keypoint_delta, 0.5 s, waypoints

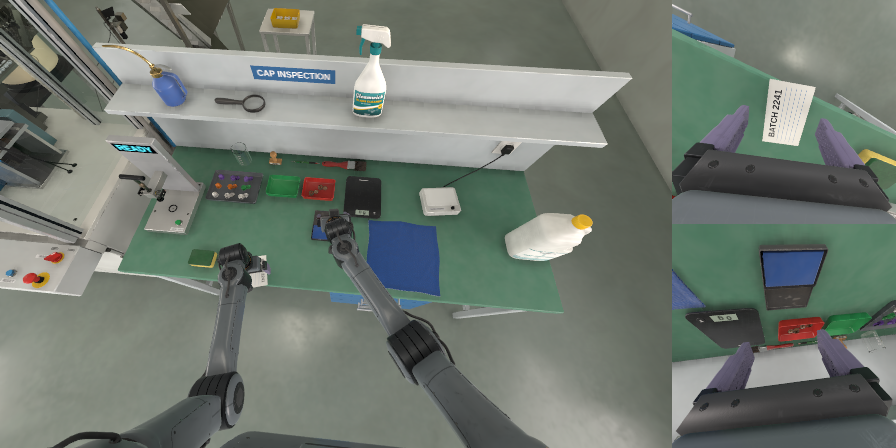R -14 819 402, -10 78 62, -99 -4 -11, 89. L -313 912 210, 0 100 0, -99 0 -16, 94. Base. Camera 977, 0 91 41, 100 0 0

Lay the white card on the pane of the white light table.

R480513495495488515496490509 L497523488500501501500501503 B500500500
